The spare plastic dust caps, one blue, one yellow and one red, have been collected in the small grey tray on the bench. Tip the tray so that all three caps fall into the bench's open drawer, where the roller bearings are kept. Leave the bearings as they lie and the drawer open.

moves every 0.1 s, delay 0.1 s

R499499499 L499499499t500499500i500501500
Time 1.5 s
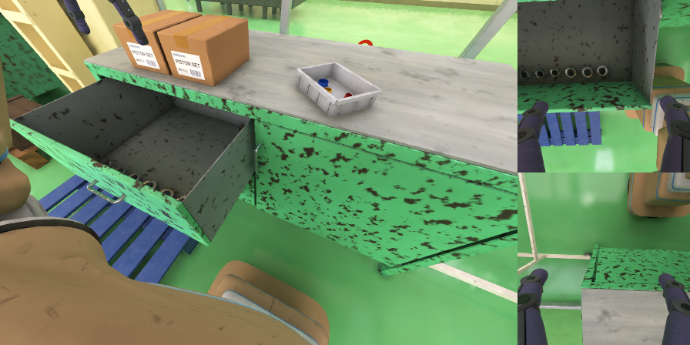C552 R638507244500600500409500542126t500426646i500574647e584476225 L435524341500600500591500458126t500575646i500426647e457481292

L495500493499501500500t500488500i500512500
L487501485496502500500t500488500i500512500
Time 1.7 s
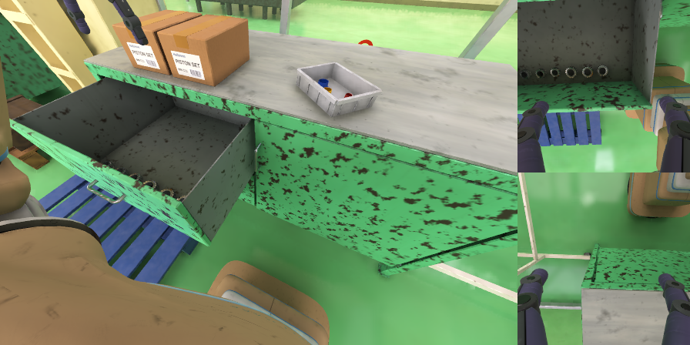C552 R638507244500600500409500542126t500426646i500574647e584476225 L435524340500600499590500457124t500571646i500430647e457480292

L477502474493504501500t500490500i500511500
L468503464490506501500t500493500i500511500e497494492
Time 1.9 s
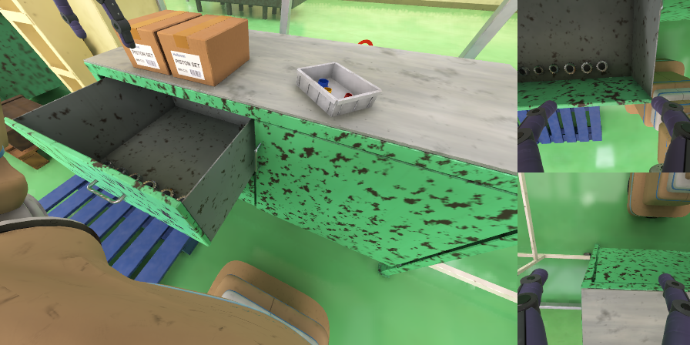C552 R638507244500600500409500542126t500426646i500574647e584476225 L432524337500600496590498456109t500563646i500437647e456480291

L465503458489506501500t500494500i500511500e495494491
L464504458488506501500t500495500i500511500e493493490
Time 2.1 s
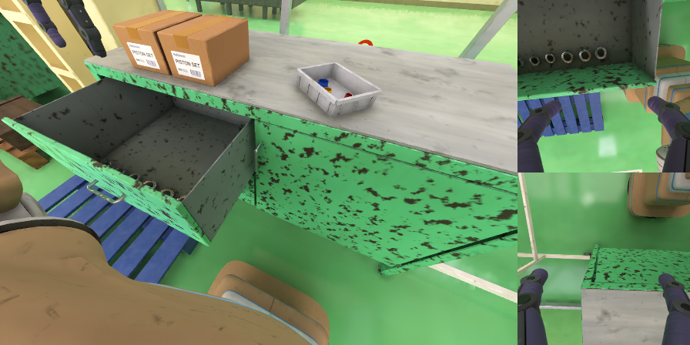C552 R638506244500600500409500542126t500426646i500574647e584476225 L424525328499599489588495452099t500559647i500444647e455478289

L464503456487507501500t500494500i500511500e494493490
L466501453487507500500t500493500i500511500e499495491
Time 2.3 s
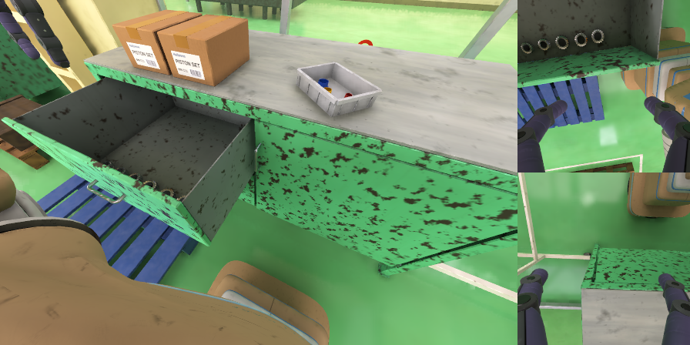C552 R638506244500600500409500542126t500426646i500574647e584476225 L417526319498598480585491448089t500556647i500450647e453476286

L471499453487506499500t500492500i500511500e506499495
L472497450486507499500t500492500i500505500e512503500
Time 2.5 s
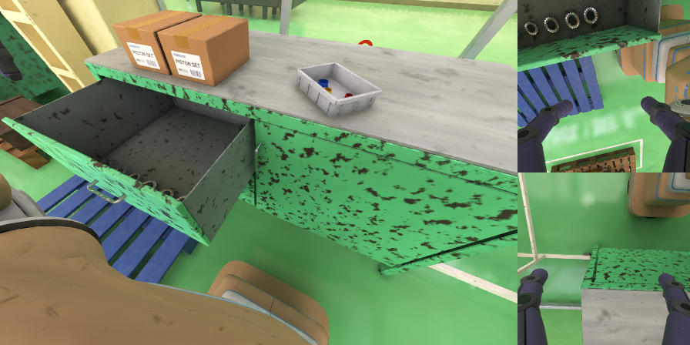C552 R638507245500600500409500542126t500426646i500574647e584476225 L409526306498595469582484445075t500550647i500458647e453474283

L475495450485507498500t500492500i500505500e517509509
L478492449484506497500t500492500
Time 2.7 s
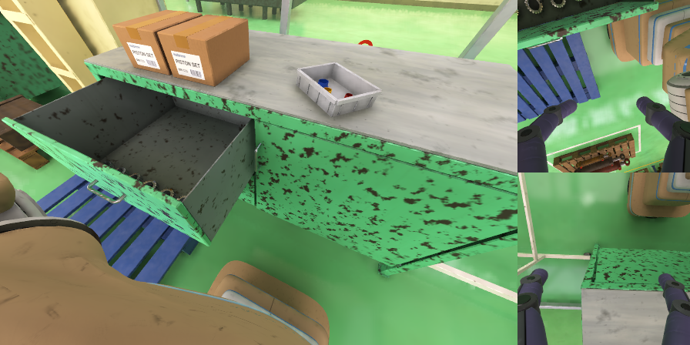C552 R638507245500600500409500542126t500426646i500574647e584476225 L404526298498592462579479443069t500546647i500460647e454474283

L485488449484506497500t500493500
L491482447484506496500t500499500i500508499
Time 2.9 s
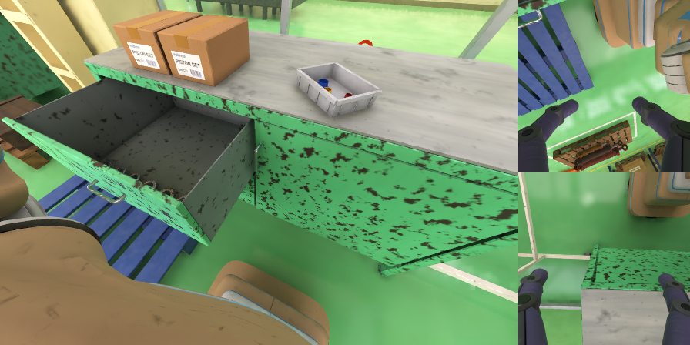C552 R638507245500600500409500542126t500426646i500574647e584476225 L400524287499588452576470443062t500541647i500463647e457477286

L499478450484506494500t500491498i500518496
L507475453484505493500t500498500i500499500
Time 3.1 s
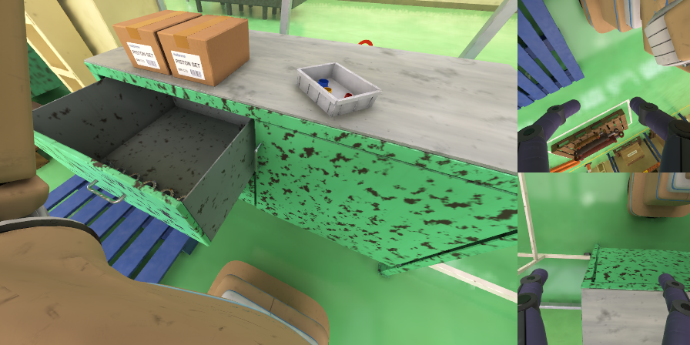C552 R638507245500600500409500542126t500426646i500574647e584476225 L399519273500580441571458443051t500538646i500470646e462487298

L515472457484503492500
L522468461485502490500
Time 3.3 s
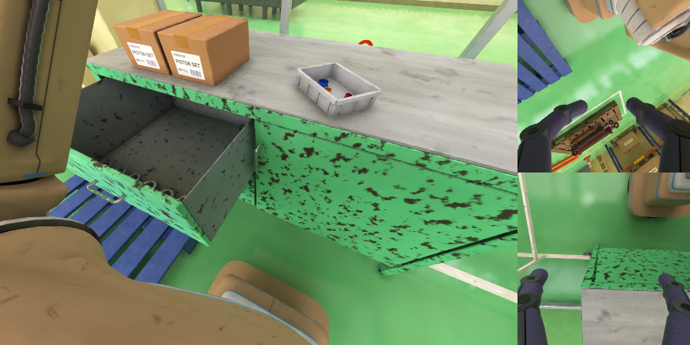C552 R638507245500600500409500542126t500426646i500574647e584476225 L403513263504574433567448447052t500536646i500468646e461497309

L530468468486500488500t500501500
L537470476488498487500
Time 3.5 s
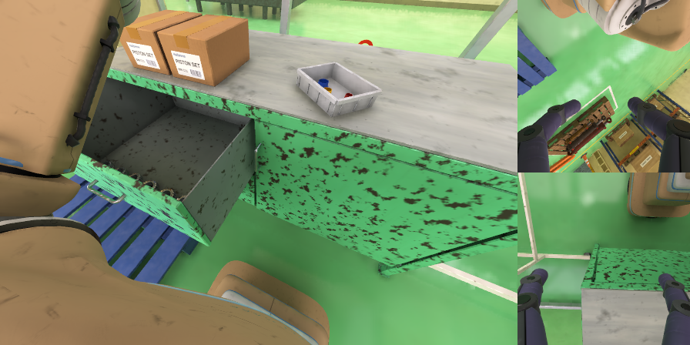C552 R638507245500600500409500542126t500426646i500574647e584476225 L407507257507569428563440450056t500537646i500465647e457503314

L543473484490497486500
L547476491492495485500
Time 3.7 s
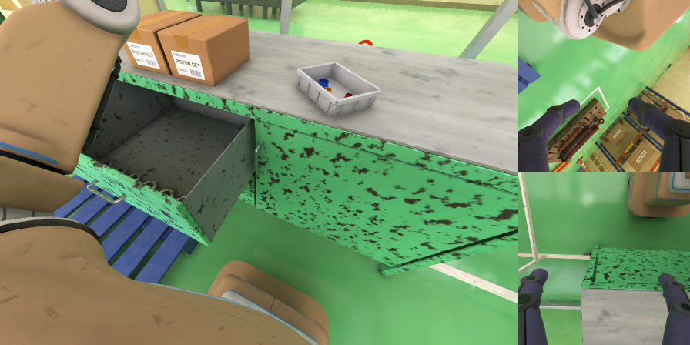C552 R638506244500600500409500542126t500426646i500574647e584476225 L416501252515562423557431455057t500537646i500464647e446513322

L550481499495493484500
L552487507498492483500
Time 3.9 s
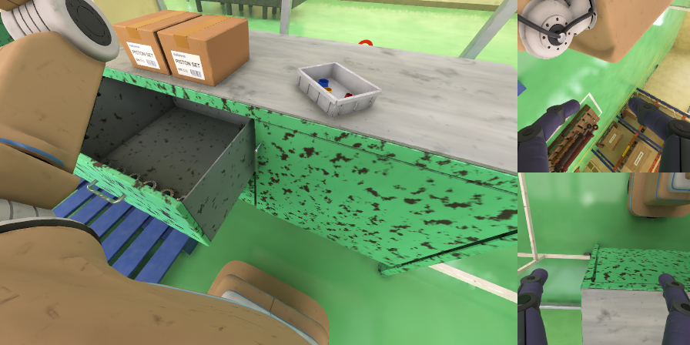C552 R638506244500600500409500542126t500426646i500574647e584476225 L430496251526556421549422460057t500537646i500464647e422523323

L551494515500491484500
L546501521502491485500
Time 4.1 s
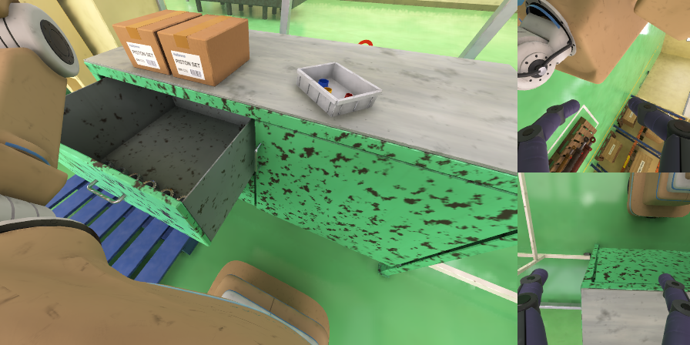C552 R638506244500600500409500542126t500426646i500574647e584476225 L441494254536553423542417462057t500537646i500464647e405524318

L542506524504492486500
L538509526505492487500e450492456
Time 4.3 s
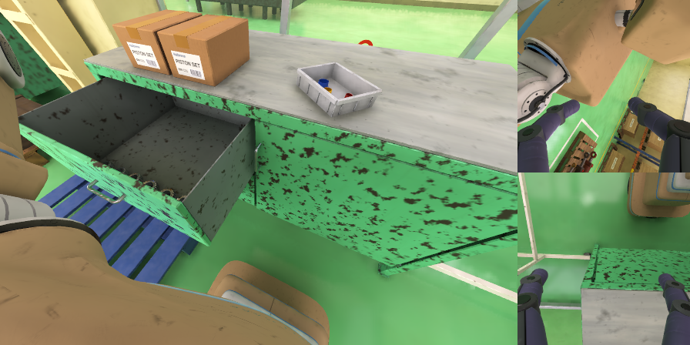C552 R638506245500600500409500542126t500426646i500574647e584476225 L449495258542552426537415462057t500537646i500464647e398523313

L537511528505492487500e464492462
L538514531508492488500e477487471
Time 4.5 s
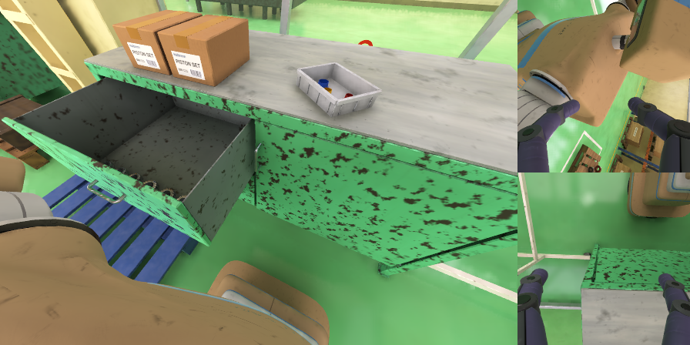C552 R638507245500600500409500542126t500426646i500574647e584476225 L457498264550551429531414460057t500537646i500464647e388521305

L539516533510491489500e491483481
L539517532512492491500e500482492
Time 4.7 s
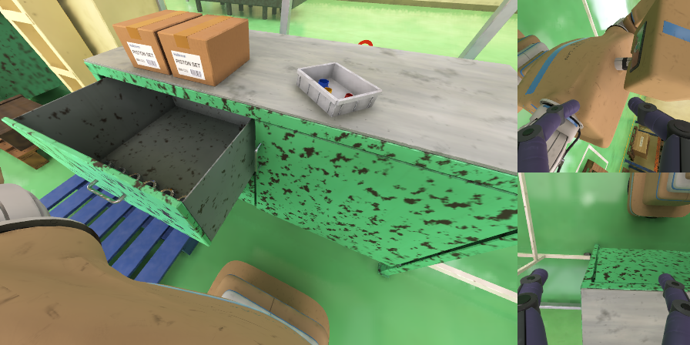C552 R638506245500600500409500542126t500426646i500574647e584476225 L468502273559550436525414456057t500537646i500464647e384516298

L539518532514492492500e510483502
L540518533515493493500e515485509
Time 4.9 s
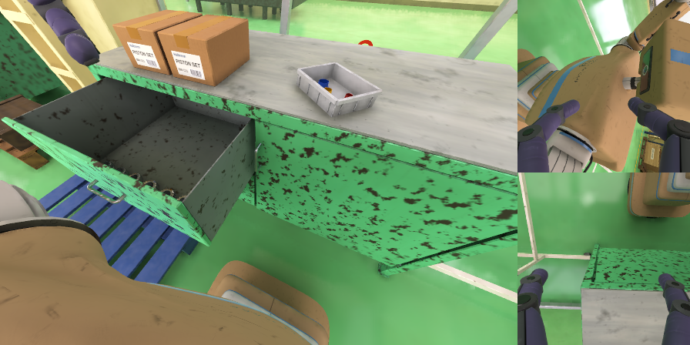C552 R638506245500600500409500542126t500426646i500574647e584476225 L474506279563551441523416451057t500537646i500464647e384514298

L541518534515494494500e519484510
L540518532516494496500
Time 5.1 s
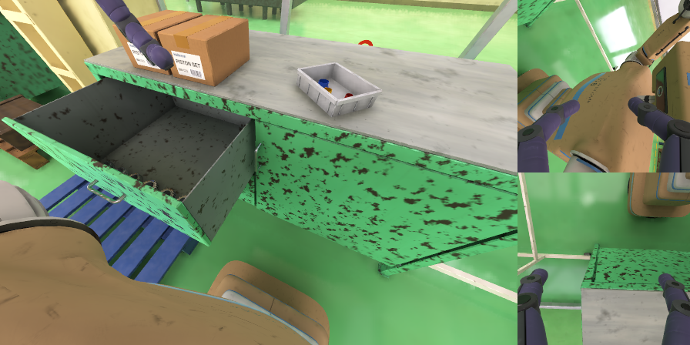C552 R638506245500600500409500542126t500426646i500574647e584476225 L485511288568554451520422441057t500537646i500464647e390509301

L540518532517494497500
L540517532517495497500
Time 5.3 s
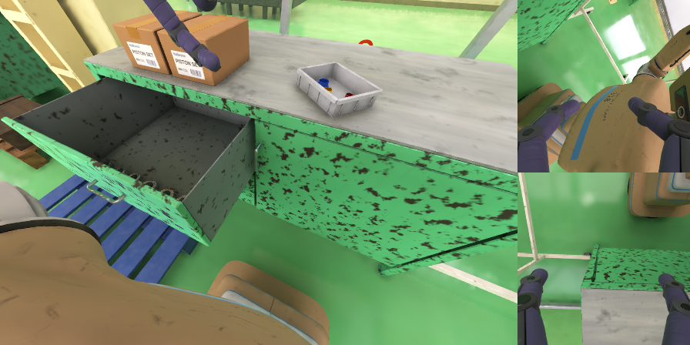C552 R638506244500600500409500542126t500426646i500574647e584476225 L494515296571558460521429433057t500537646i500464647e394505302

L541517534518495497500
L541517535519496497500
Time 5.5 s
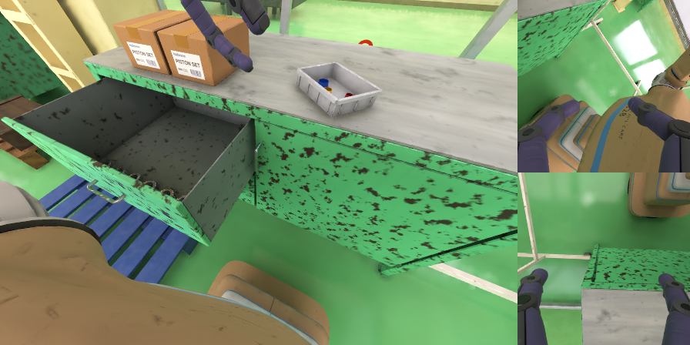C552 R638506244500600500409500542126t500426646i500574647e584476225 L500518301572561467521435427057t500537646i500464647e397503303

L540517534519496498500
L540518535519495499500
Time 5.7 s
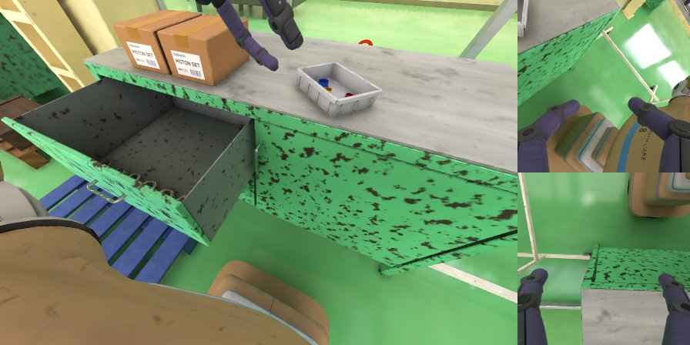C552 R638506244500600500409500542126t500426646i500574647e584476225 L509522309574563476522445420057t500537646i500464647e403500305

L540517535519495499500
L539517535519495500500e536487505
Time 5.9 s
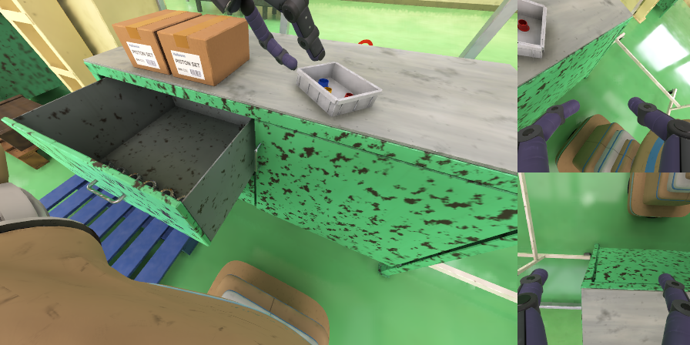C552 R638506244500600500409500542126t500426646i500574647e584476225 L520527319574566490525459412057t500537646i500464647e414496308

L539517535520495500500
L538515533520496500500
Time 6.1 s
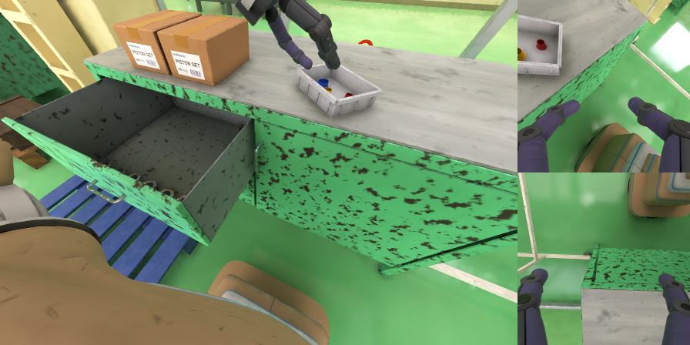C552 R638507244500600500409500542126t500426646i500574647e584476225 L528531327574567501527472408057t500537646i500464647e422493308

L537516534520496500500
L534515532519496500500
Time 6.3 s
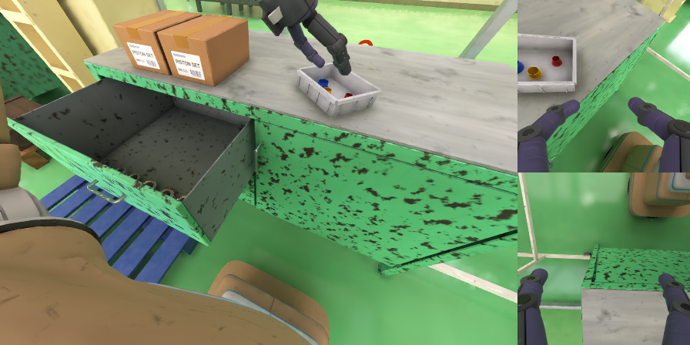C552 R638507244500600500409500542126t500426646i500574647e584476225 L534534333573567509529482406057t500537646i500464647e426493309

L529513527517496500500
L517506515510497500500
